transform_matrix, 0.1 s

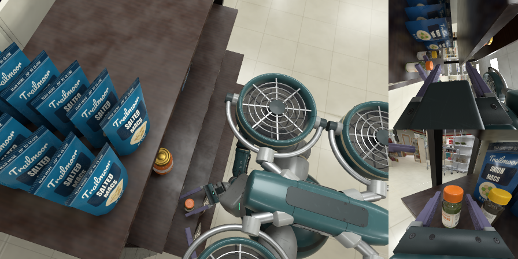R 320 45 71, 77 62 -15, 63 -78 1, 63. L 280 144 197, 51 -86 0, 0 0 100, 63. Camera 291 200 1268, 7 -38 -92, -96 -28 5
right matrix: 0.113 0.626 0.771 0.320 0.098 -0.780 0.619 0.045 0.989 0.005 -0.149 0.071; gripper: 0.063
left matrix: 0.861 0.003 0.509 0.280 0.509 0.004 -0.861 0.144 -0.005 1.000 0.002 0.197; gripper: 0.063

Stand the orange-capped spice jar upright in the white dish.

right matrix: 0.115 0.627 0.771 0.320 0.098 -0.779 0.619 0.045 0.989 0.005 -0.151 0.070; gripper: 0.058
